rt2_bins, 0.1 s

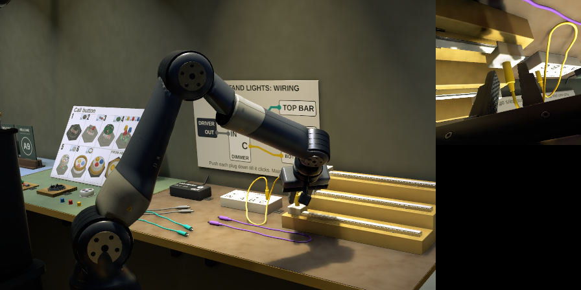R 577 -142 81, 48 50 -73, -72 70 0, 26. Base. Camera -545 -829 497, 75 63 -20, 63 -77 -7

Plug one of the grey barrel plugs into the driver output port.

0 122 126 139 122 133 134 194 128 128 128
